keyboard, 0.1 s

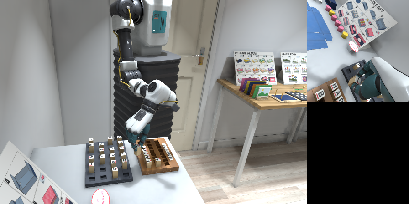R -23 492 677, -2 100 -4, -67 -4 -75, 3, tips 15 34 124, 16 59 125, 7 45 63, -10 42 56, -22 41 51. Base. Camera 578, 3 41 91, 100 -7 0

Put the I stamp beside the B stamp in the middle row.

> d16 w5 e7 x3
